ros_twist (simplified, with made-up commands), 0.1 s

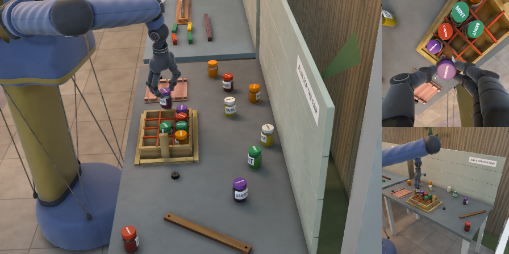R 596 -135 177, -3 9 -100, -60 -80 -5, 36, tips 0 -29 176, 15 29 178, -15 29 178. Base. Camera 1214 -1734 1185, -25 78 -58, 96 27 -6

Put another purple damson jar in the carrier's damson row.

twist: {linear: {x: -0.003, y: 0.005, z: -0.112}, angular: {x: 0.00, y: 0.00, z: 0.00}}
gripper: {position: 0.021}
thumb: {thumb_x: 0.000, thumb_y: 0.000, thumb_z: 0.000}
index: {index_x: 0.000, index_y: 0.000, index_z: 0.000}
middle: {middle_x: 0.000, middle_y: 0.000, middle_z: 0.000}
cmd_vel: {linear: {x: 0.000, y: 0.000}, angular: {z: 0.00}}
